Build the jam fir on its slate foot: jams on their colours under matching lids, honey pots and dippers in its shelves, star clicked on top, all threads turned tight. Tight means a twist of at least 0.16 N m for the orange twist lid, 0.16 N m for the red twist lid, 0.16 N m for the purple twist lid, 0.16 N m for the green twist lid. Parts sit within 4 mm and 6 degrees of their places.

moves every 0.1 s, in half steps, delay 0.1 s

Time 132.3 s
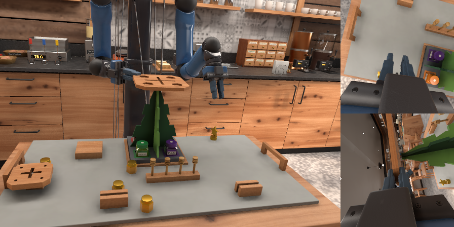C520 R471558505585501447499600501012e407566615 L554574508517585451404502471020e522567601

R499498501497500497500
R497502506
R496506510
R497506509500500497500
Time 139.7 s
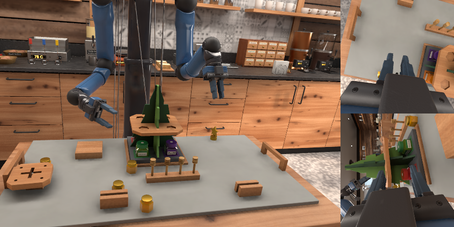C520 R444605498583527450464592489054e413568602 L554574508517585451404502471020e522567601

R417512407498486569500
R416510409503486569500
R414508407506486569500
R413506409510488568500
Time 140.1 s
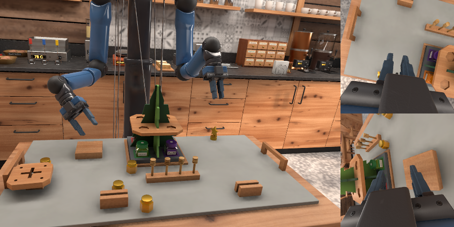C520 R423608475560569459420557480054e406566573 L554574508517585451404502471020e522567601

R413506415513490565500
R413504420514490563500
R425506431514490558500
R442516445511492546500
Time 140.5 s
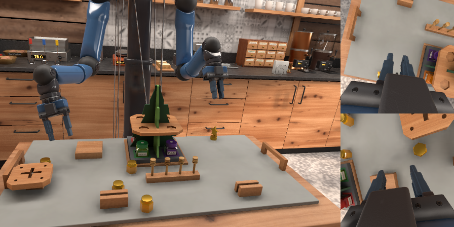C520 R404609456524593471404517476054e404557550 L554574508517585451404502471020e522567601

R465530461508496530500
R488540481503498514500
R501534493502500504500
R501518499
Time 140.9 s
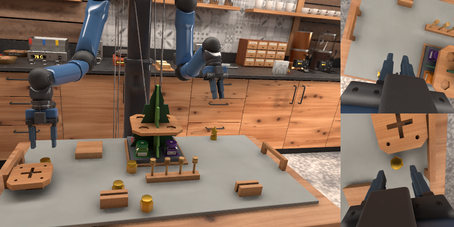C520 R398616449507597476404500473054e404552541 L554574508517585451404502471020e522567601

hold
hold
hold
hold
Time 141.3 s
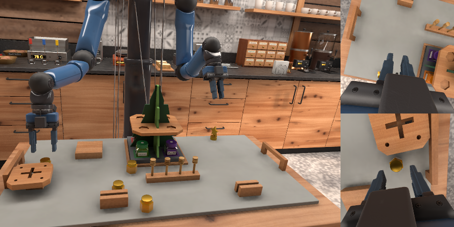C520 R398617448506597476404500474054e404552541 L554574508517585451404502471020e522567601

hold
R500502500
hold
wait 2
R503518494
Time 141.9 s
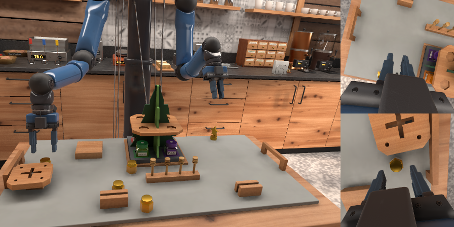C520 R398617448506597476404500474054e404552541 L554574508517585451404502471020e522567601

R504536490
R505544489
R505540489
R504534493500498500500
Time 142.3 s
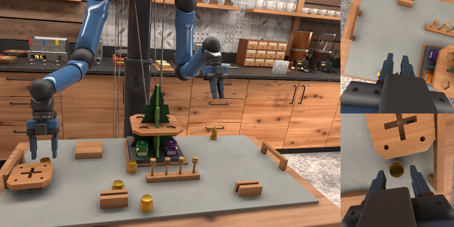C520 R399624446507597476404500474054e404550538 L554574508517585451404502471020e522567601

R503522494
R500510497
R500502500
hold
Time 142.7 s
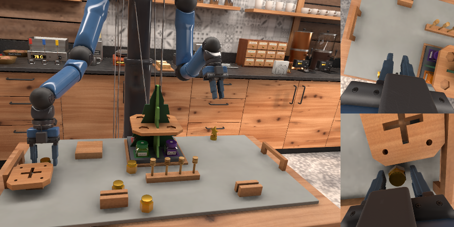C520 R400629445507597476404500473054e404547534 L554574508517585451404502471020e522567601

hold
R500500500500500500460
R500500500500500500460
R500498500500500500460
R500498500500500500460
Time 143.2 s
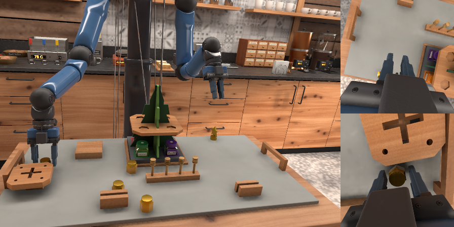C520 R400629445507597476404500473035e404547534 L554574508517585451404502471020e522567601

R500500500500500500465
hold
R500486500
R499464501
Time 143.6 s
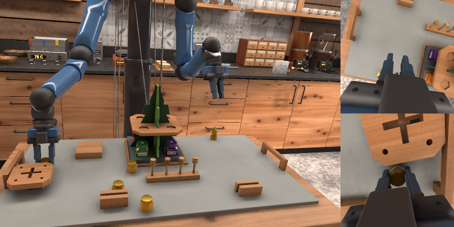C520 R400628445507597476404500473033e404547535 L554574508517585451404502471020e522567601

R509446505501494501500
R523438511504484501500
R549442521510466501500
R576450533516444501500
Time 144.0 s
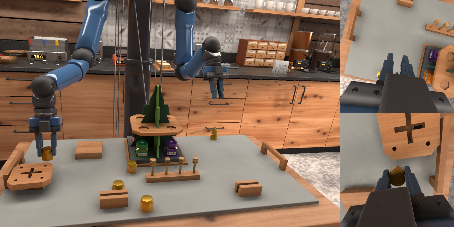C520 R405616447509598481408500460033e406550538 L554574508517585451404502471020e522567601

R599456536517428500500
R610456530513420498500
R618454521506418494500
R619454514500418492500
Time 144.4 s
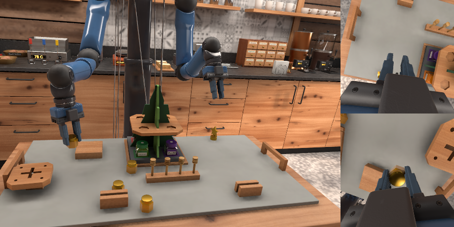C520 R428606454516599496445506417033e414549536 L554574508517585451404503471020e522567601

R618454512495418490500
R618454512494418489500
R616456517493418487500
R615458521491418486500
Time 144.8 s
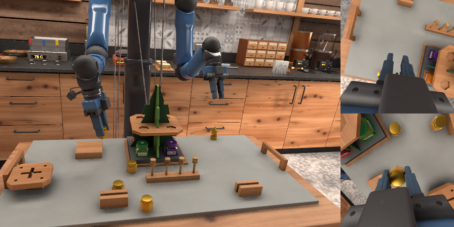C520 R454596457523597505505504400033e424544532 L554574508517585451404503471020e522567601

R615460524490418485500
R617462525488418483500
R617464525484420482500
R618466524480424481500
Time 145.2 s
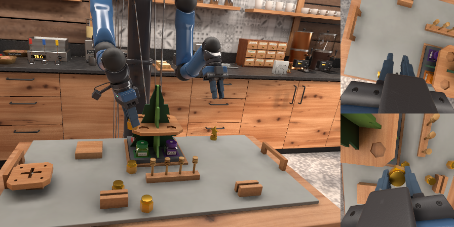C520 R480588462529595513562491422033e434539530 L554574508517585451404503471020e522567601

R618468524477426484500
R615472527477426486500
R596486541483430498500
R564502561493440513500
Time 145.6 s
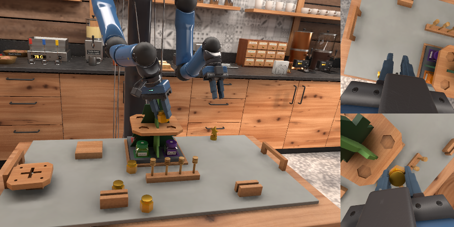C520 R504583469529594515592476470033e447532530 L554574508517585451404503471020e522567601

R530520570502454527500
R503532569508466535500
R491540553508478530500
R492542526505490515500
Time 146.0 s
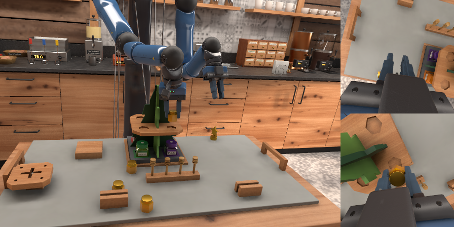C520 R508589482505597523600496495033e455529532 L554574508517585451404502471020e522567601

R496532507
R499514501
hold
R500498500
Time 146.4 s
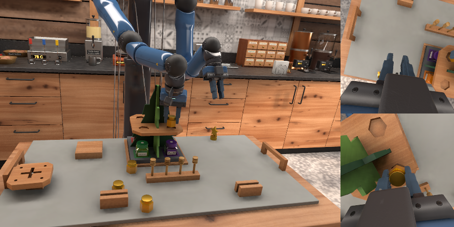C520 R507594484501597524600500497033e458527532 L554574508517585451404502471020e522567601

hold
hold
hold
hold
R500504500
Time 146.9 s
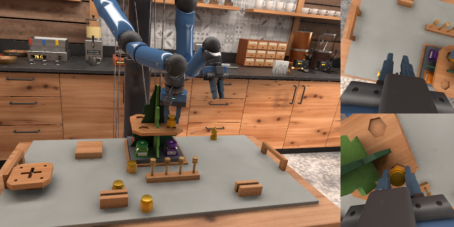C520 R507594484501597524600500497033e458527532 L554574508517585451404502471020e522567601

R501508501
R501510501
R503510500
R500510500
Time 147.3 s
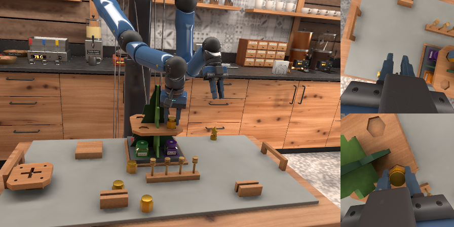C520 R507596484501597524600500497033e458526532 L554574508517585451404502471020e522567601

R500510500
R499510501
hold
hold
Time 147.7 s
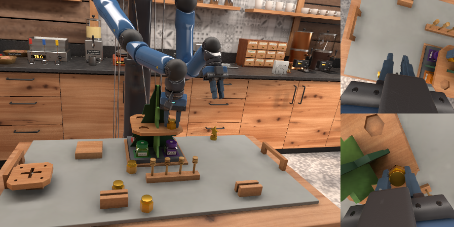C520 R507598484501597524600500497033e458525532 L554574508517585451404502471020e522567601

R500502500500500500519
hold
hold
R500500500
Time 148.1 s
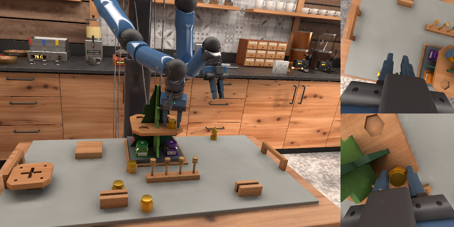C520 R507598484501597524600500497052e459525531 L554574508517585451404502471020e522567601

hold
hold
R499492499
R498472493
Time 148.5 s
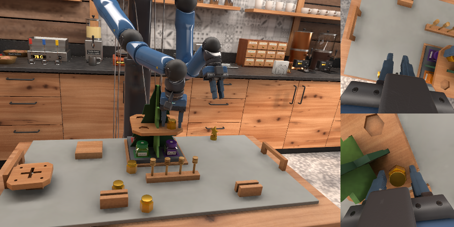C520 R507598484501597524600500497052e458525532 L554574508517585451404502471020e522567601

R500452486
R505446474498504493500
R509452462495514485500
R510466440491528472500
